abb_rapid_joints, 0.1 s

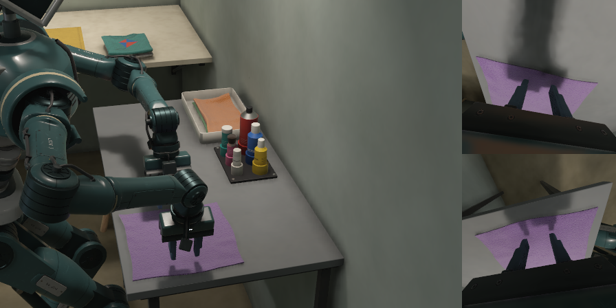R joints 77 104 -98 120 -84 65 -68, 278 -417 38, 4 24 -97, -99 17 0, 42. L joints 71 -14 -90 81 -107 76 -6, 316 -219 37, -5 -26 -97, 99 -17 0, 42. Torso joints 317. Base. Camera -115 -1473 947, 37 78 -50, 91 -42 2
T_ROB_R: MoveAbsJ [76.9,104.0,-98.0,120.4,-83.9,64.7,-68.0], vmax, fine, tool0;
T_ROB_R: g_MoveTo 42.4;
T_ROB_L: MoveAbsJ [71.4,-13.9,-90.3,80.8,-107.0,76.1,-5.5], vmax, fine, tool0;
T_ROB_L: g_MoveTo 42.4;
Set_torso [317.1];
Set_base [0.0,0.0,0.0];

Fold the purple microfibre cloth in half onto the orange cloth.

T_ROB_R: MoveAbsJ [76.0,102.9,-99.4,118.3,-83.4,62.2,-69.8], vmax, fine, tool0;
T_ROB_L: MoveAbsJ [70.6,-14.6,-91.3,79.4,-107.2,75.5,-6.4], vmax, fine, tool0;
Set_base [-0.1,0.0,0.0];
